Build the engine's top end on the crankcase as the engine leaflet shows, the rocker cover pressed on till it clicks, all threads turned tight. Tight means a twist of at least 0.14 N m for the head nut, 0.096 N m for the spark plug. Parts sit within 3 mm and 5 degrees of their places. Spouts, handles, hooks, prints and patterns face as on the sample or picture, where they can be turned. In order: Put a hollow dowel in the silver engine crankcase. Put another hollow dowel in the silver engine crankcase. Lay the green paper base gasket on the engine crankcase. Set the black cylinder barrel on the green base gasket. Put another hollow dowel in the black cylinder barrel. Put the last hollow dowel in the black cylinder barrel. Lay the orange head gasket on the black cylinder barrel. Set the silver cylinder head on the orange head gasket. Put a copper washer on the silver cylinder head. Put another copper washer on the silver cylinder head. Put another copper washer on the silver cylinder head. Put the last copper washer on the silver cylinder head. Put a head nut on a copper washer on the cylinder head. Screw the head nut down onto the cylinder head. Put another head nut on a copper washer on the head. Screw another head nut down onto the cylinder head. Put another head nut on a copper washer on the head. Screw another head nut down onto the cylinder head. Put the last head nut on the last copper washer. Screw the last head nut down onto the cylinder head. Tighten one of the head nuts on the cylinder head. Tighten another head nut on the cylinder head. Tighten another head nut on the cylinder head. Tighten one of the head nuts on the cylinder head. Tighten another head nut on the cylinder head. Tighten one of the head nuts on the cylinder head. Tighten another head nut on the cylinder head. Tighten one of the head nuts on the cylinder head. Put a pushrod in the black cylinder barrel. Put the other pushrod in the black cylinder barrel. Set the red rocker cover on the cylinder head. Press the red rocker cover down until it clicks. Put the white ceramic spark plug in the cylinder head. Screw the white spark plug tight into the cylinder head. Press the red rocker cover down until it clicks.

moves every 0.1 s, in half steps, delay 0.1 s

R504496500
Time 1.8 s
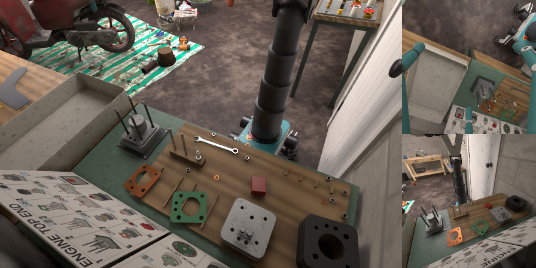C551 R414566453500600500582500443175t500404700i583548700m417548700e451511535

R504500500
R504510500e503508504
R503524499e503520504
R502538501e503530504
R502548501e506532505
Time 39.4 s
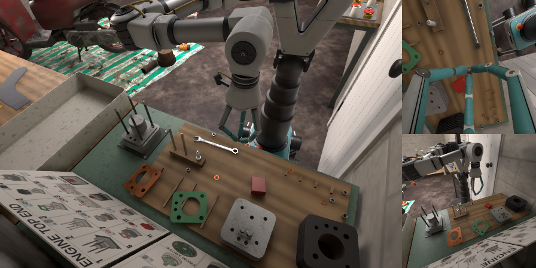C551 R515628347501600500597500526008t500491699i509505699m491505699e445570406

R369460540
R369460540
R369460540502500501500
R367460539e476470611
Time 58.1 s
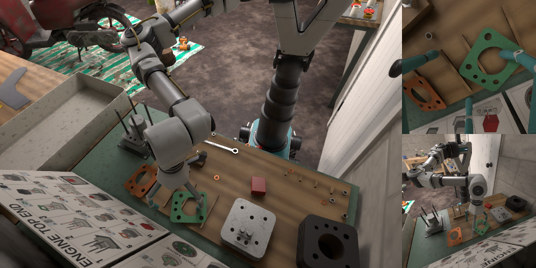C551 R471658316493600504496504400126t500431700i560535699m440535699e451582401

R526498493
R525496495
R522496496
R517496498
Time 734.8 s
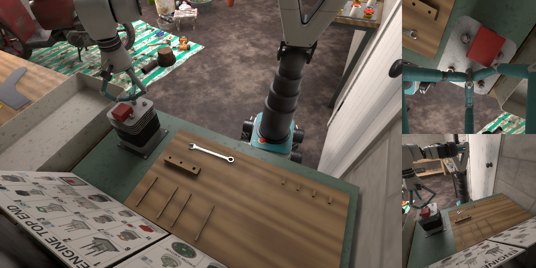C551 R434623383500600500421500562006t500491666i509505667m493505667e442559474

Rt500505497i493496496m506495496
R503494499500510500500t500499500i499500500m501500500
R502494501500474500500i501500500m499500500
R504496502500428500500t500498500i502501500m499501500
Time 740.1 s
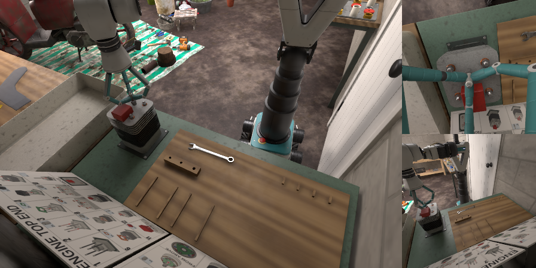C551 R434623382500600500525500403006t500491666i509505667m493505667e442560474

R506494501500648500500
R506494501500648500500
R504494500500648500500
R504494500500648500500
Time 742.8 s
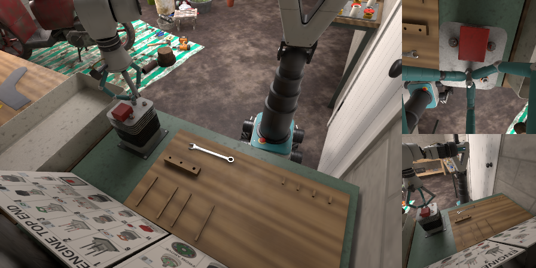C551 R434623382500600500440500580012t500488666i512504667m491509667e442559474

Ri500501500m498499500
Rt500499501i499501500m498498500
Ri499501500
Ri499501500
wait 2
R504498502500460500500
R504498502500420500500
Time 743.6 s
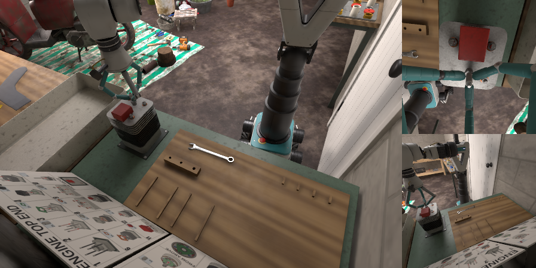C551 R434623382500600500440500580014t500487667i511506667m489507667e442559474

R504496502500388500500
R503496499499376502500
R503496499499374502500
R504498502500378500500
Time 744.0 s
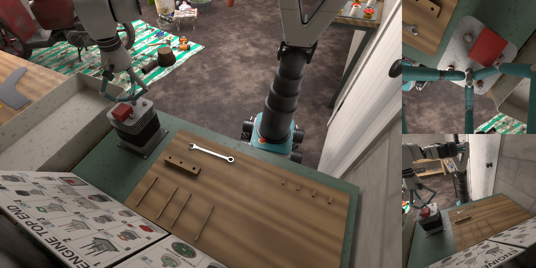C551 R434623382500600500408500540014t500487667i511506667m489507667e442559474

R504498502500412500500
R504496502500450500500
R502496501
Rt500502500i498499500m502498500
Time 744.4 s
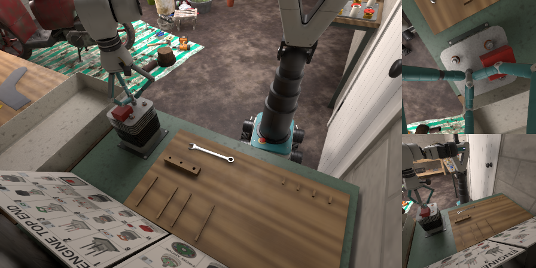C551 R434623382500600500401500487014t500487667i511506667m489507667e442559474

Rt500505500i496498500m504497500
hold
Rt500505500i499500500m500500501
Rt500506496i493496495m507496495
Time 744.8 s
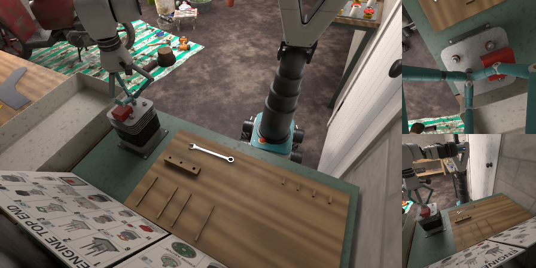C551 R434623382500600500401500484008t500491668i509505668m491505668e442559474

Rt500512491i485491489m516491489
R502498501500504500500t500517486i479487484m522487483
R504496502500522500500t500516488m521488485
R504496502500546500500i479488486
R504496502500562500500
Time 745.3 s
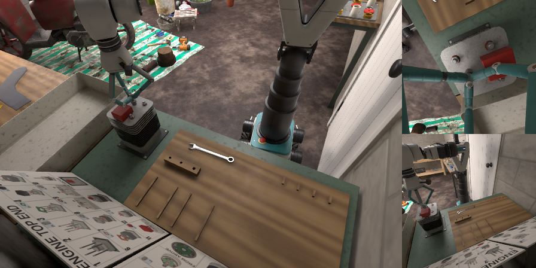C551 R434623382500600500401500488006t500492666i509505666m491505666e442560474

R504496502500572500500i479489486
R502496501500574500500e498494499
R503496499500574500500
R503496499500574500500t500513491i479493488m517487487
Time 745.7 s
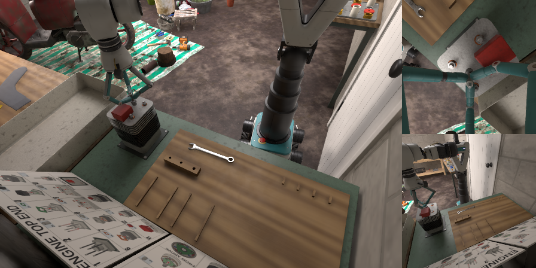C551 R434623383500600500403500524006t500492666i510503666m493507666e442559474

R502496501498574499500t500514490i477493486m517486486
R502496501498576499500i475493485m518484485
R502496501499572497500t500515490i475494485
R502496501501552498500
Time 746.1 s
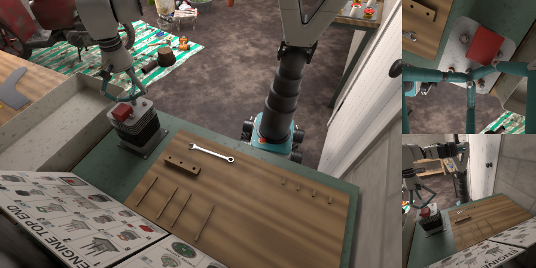C551 R434623382499600500421500561007t500492666i511502666m494508666e442559474

hold
R504496502500512500500i474497485m516481485
hold
hold
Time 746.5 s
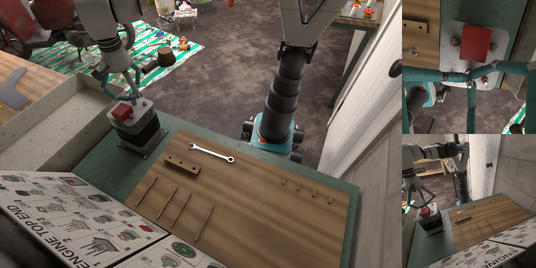C551 R434623382500600500436500577007t500492666i511501666m494509666e442559474

Ri473498485m516480485
Rt500508495i487497493m509490493
Rt500499500i499500500m501500500
Ri501500500m499500500
R502496501t500499500i501501500m498501500
Rt500498500i502501500m497501500
Rt500498500i502502500m497501500
Rt500495500i502504500m495501500
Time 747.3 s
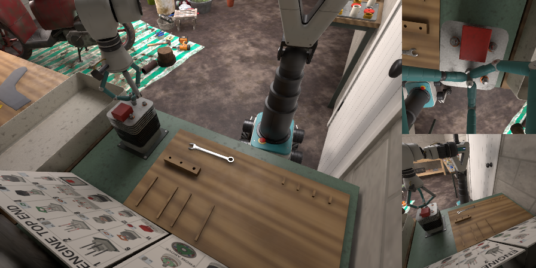C551 R434623382500600500437500578011t500490666i513501667m493510667e442559474

Rt500495501i501505501m495499501
Ri500505501m496499501
Rm497498501
hold
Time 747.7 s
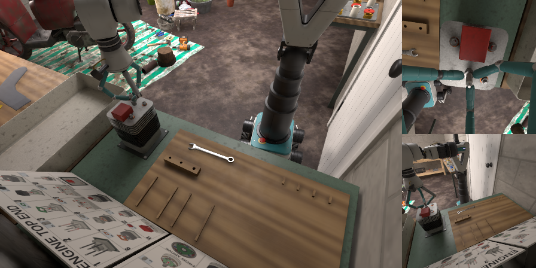C551 R434623382500600500437500578019t500484667i514506667m487509667e442559474

hold
R504492502500488500500t500494501i505503500m495503500
R504486502500474500500t500489501i510506500m490506500
R504480502500462500500t500484507i514508507m486508507
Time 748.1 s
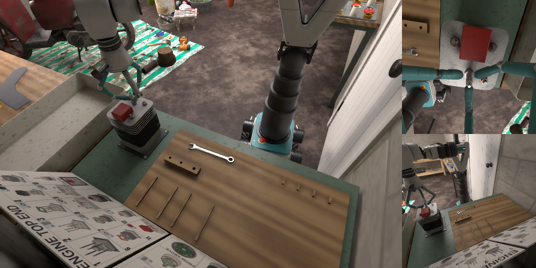C551 R434623382500600500435500576026t500480668i516509668m483510668e442559474

R502478501500454500500t500483522i515509522m485508522
R502478501500452500500t500487528i513508529m487507529
R502478501500450500500t500490521i509505520m492505520
R504486500501450498500t500484510i524511516m487508510
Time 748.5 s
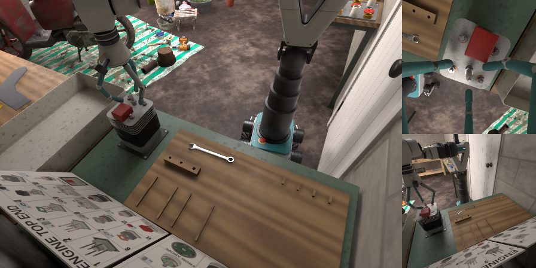C551 R434619383499600499418500558065t500459694i527520691m463521694e442559474

R502484496501450498500t500481503i533512507m484509503
R502480496500448500500t500485501i532511504
R503476499500450500500i521507500
R503480499500448500500i517503498
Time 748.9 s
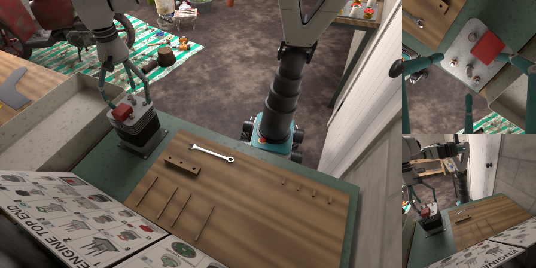C551 R434617383500600500405500533114t500440700i559537702m448530699e442558473

R504484497500450500500i506496498
R505488496500448500500i501492499
R506486492500448500500i500488499
R510486489497446501500i498486499
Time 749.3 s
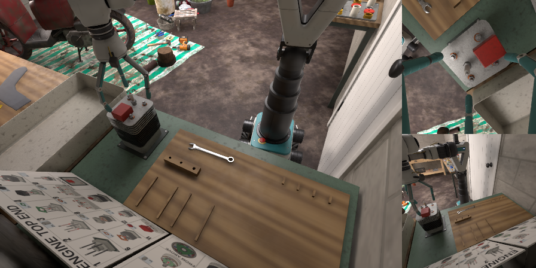C551 R433615383500600500400500507119t500439700i561545700m447530699e441558473

R506490492499446502500i493492500e498494495
R500496496500448500500i492497500
R498496495500448500500i494499500
R497498494500450500500i496500500
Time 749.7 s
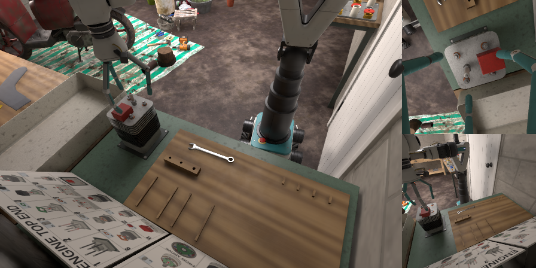C551 R434614381500600500403500477111t500439700i556530700m447530699e441558471

R497496492500450500500
R499496493500450500500
R499496493500450500500
R499498493500450500500
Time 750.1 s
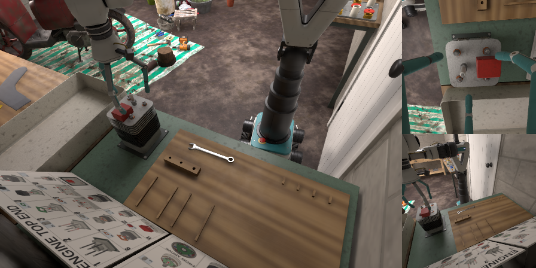C551 R433614379500600500413500450110t500439700i554531700m447530699e441558470

R499498493500450500500
R499498493499450502500
R499496493499450502500
R499496493500454500500
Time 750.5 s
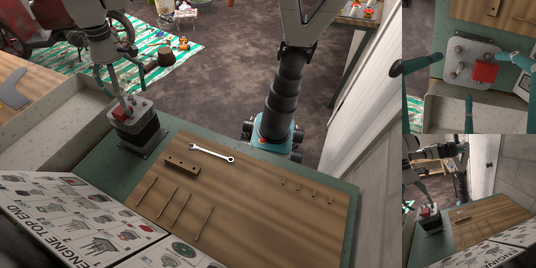C551 R432614378500600500431500428110t500439700i554531700m447530699e441558468

R501496494500458500500
R502498496500472500500
R501498498
R497496489
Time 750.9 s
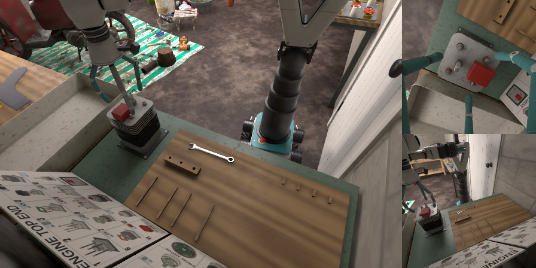C551 R432614377500600500448500415110t500439700i554531700m447530699e441558467

R493498478
R491504475
R493514478
R498520487
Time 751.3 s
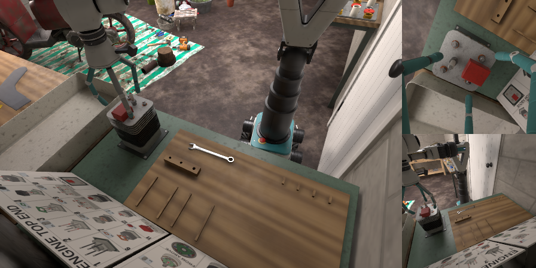C551 R430614374500600500449500414110t500439700i554531700m447530699e441558464

R501526494
R503526499e500500504
R502526501
R502516501
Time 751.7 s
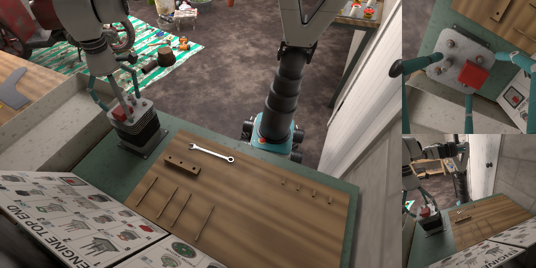C551 R430619372500600500449500414110t500439700i554531700m447530699e441559463

hold
hold
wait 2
R501496498
R500496496
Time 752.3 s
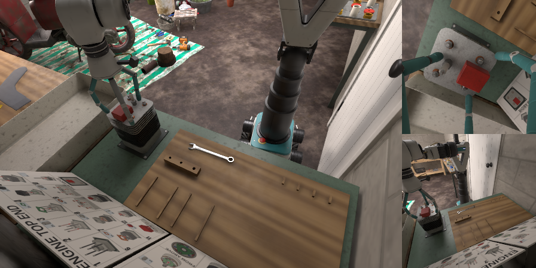C551 R430621372500600500449500414110t500439700i554531700m447530699e441559463

R497496492
R497498489
R497498489
R497498492
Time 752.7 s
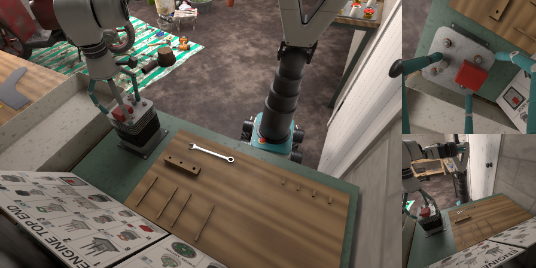C551 R429621371500600500448500414110t500439700i554531700m447530699e441559462

R498496495
hold
R501496498t500504500
Rt500505500
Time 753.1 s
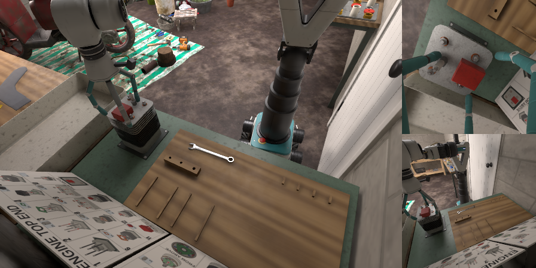C551 R429621370500600500449500414112t500435699i554531700m447530699e441559461

Rt500506500
hold
R501496498t500507500
R498496495t500508500
R497496489
R493496487t500509501
R495496488t500511501
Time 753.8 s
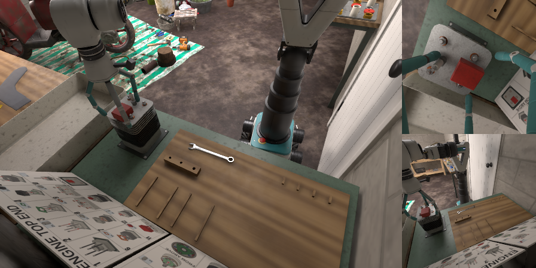C551 R428621370500600500448500414114t500433699i554531700m447530699e441559460

R497496489t500514501
Rt500516501
Rt500518501
Rt500520500
Rt500521500
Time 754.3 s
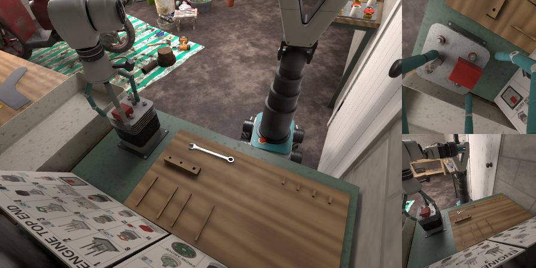C551 R428621369500600501448501414115t500431699i554531700m447530699e441559459

Rt500523500
R497496496t500524500
R502496505t500525500
R507494517499498502500t500522500
R507486526
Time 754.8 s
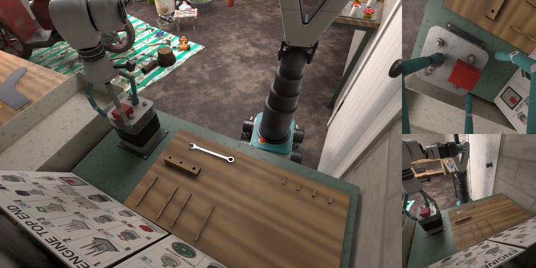C551 R429621369500600500448500415108t500442699i554531700m447530699e441559459

R508470527t500513500
R503438520t500508500
R502408517t500503500
R517394523t500498500
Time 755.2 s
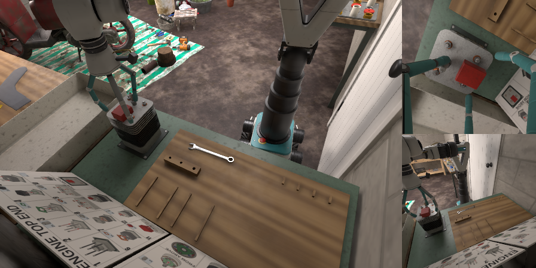C551 R430615372500600499448499415100t500454700i553531700m447530699e441559463

R537396533t500494500
R564408549t500490500
R585424562t500489500
R583446561t500491500
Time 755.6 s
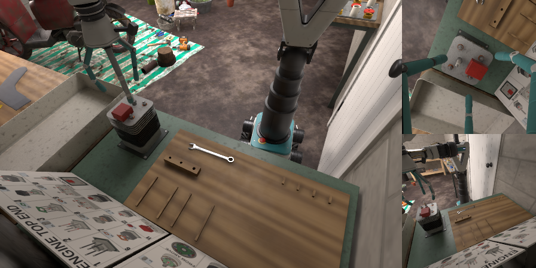C551 R436600377500600499449499414106t500445700i553531700m447530699e441555464

R567460549
R541478530
hold
hold
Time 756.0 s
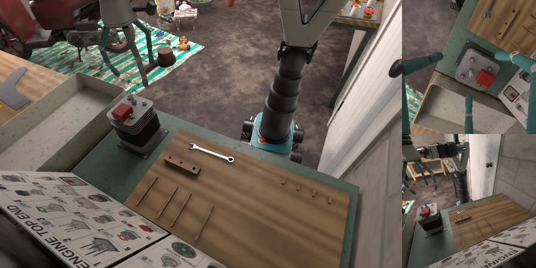C551 R446594384499600499449499414110t500439700i553531700m447530699e441554470

R505496503
R504496502
hold
hold
